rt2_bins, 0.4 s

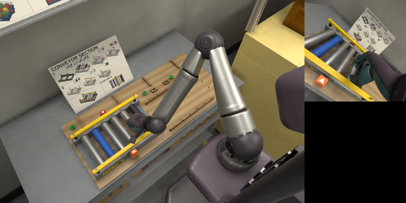R 447 193 154, 4 1 -100, 99 12 4, 28, tips 15 26 124, 23 68 125, 7 68 125, -10 40 66, -22 39 59. Base. Camera 8 420 1130, 44 -33 -83, -61 -79 -1

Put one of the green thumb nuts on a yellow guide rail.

0 163 59 117 128 129 142 179 128 127 128 128 128 128 128 128 128 128 128 128 128 128 128 128 128 128
